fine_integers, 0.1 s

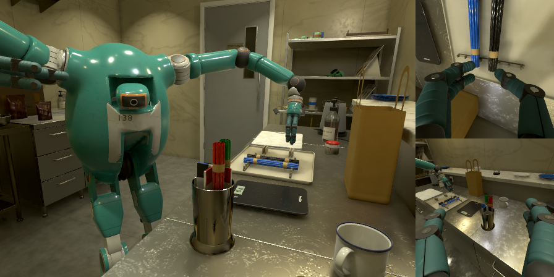R 505 -297 351, 39 91 -15, 92 -39 -1, 126, tips 0 -75 146, 12 74 147, -12 74 147. L 423 524 115, 23 -34 -91, -43 81 -41, 31, tips 0 25 146, 12 -23 147, -12 -24 147. Base. Camera 1012 -350 350, -77 59 -23, 61 80 1
50510,-29715,35137,-16357,-10747,-13944,12610,0,-7491,14558,1151,7367,14673,-1151,7366,14673,42267,52438,11549,-7196,28548,-5906,3107,0,2459,14551,1152,-2345,14679,-1152,-2371,14673,0,0,0

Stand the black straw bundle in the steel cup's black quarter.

50569,-29711,35107,-16358,-10744,-13939,12610,0,-7487,14559,1152,7360,14675,-1152,7360,14675,42082,53238,8495,-7606,28619,-6125,3096,0,2470,14549,1151,-2356,14674,-1152,-2381,14668,1,10,4
